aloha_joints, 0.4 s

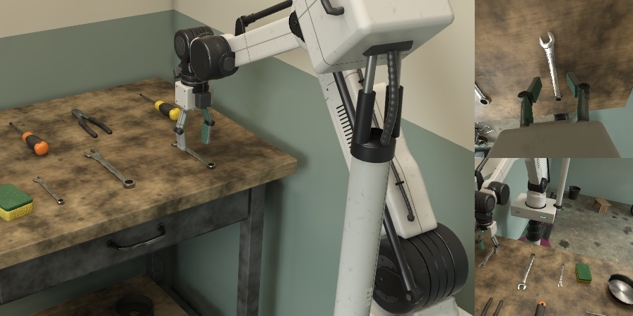R joints 5 38 117 0 90 -4, 769 -67 37, 0 0 -100, -2 -100 0, 55. Torso joints 248. Camera -639 920 873, 70 -56 -45, -61 -79 4
[0.091, 0.664, 2.047, 0.000, 1.572, -0.072, 0.44, 0.248]

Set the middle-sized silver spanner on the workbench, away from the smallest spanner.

[0.094, 0.540, 1.929, 0.000, 1.571, -0.075, 0.47, 0.248]
